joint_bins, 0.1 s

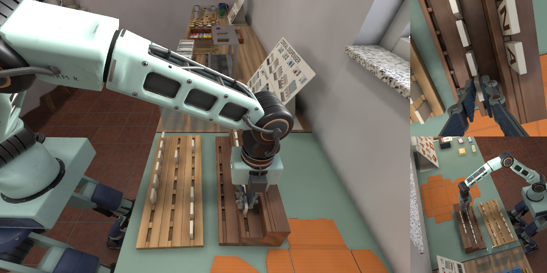R joints 21 44 28 80 -22 61 -80, 609 -36 101, 0 0 -100, 100 1 0, 14. Torso joints 268. Base. Camera 518 -292 580, -3 72 -69, 100 3 -2

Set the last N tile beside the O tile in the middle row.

128 128 128 128 128 128 128 38 128 128 128 128
